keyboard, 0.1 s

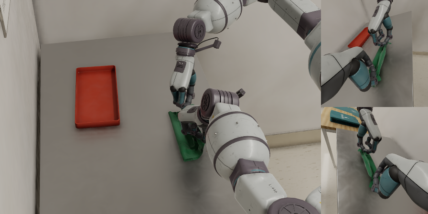R 81 1081 1404, 16 99 -5, -51 4 -86, 0, tips 23 51 132, 28 66 135, 9 56 79. L 107 1082 1240, 13 99 10, 76 -3 -65, 0, tips 24 -51 133, 28 -65 134, 9 -56 79. Base. Camera 1135, -1 61 79, 100 1 0

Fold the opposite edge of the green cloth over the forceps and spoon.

R> a7 r1 s1 i1 e5 l2 L> a7 r1 s2 q4 l3
